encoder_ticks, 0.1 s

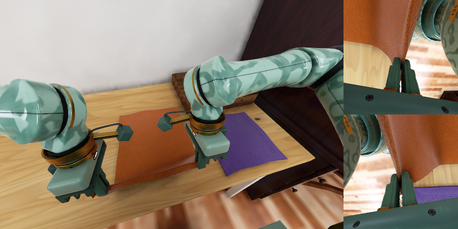R joints 112 40 -88 136 145 -107 40, 320 -127 919, -22 1 -98, 98 0 -22, 6. L joints 124 36 -100 135 143 -95 32, 320 116 917, -21 0 -98, -98 1 21, 5. Torso joints 204. Base. Head -14 46. Camera 205 -20 1238, 68 -17 -72, -25 -97 0
3323,2500,1042,3590,3702,826,2507,6,3455,2456,906,3579,3672,970,2409,5,204,0,0,2048,1885,2569

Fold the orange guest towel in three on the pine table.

3308,2502,1039,3564,3701,818,2483,7,3442,2453,899,3551,3676,959,2389,4,204,0,0,2048,1887,2569
